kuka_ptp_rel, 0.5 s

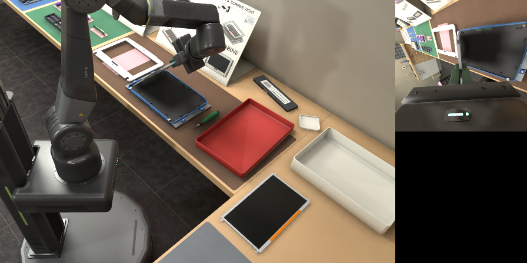R joints -24 21 85 41 90 -24, 372 246 176, -46 52 -72, 48 -54 -69, 5. Torso joints 348. Base. Camera 370 -765 900, 7 69 -72, 100 -4 5

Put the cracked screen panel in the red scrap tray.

PTP_REL {A1 3.13, A2 -3.80, A3 -1.07, A4 0.02, A5 3.07, A6 3.84}
GRIP(0.0)
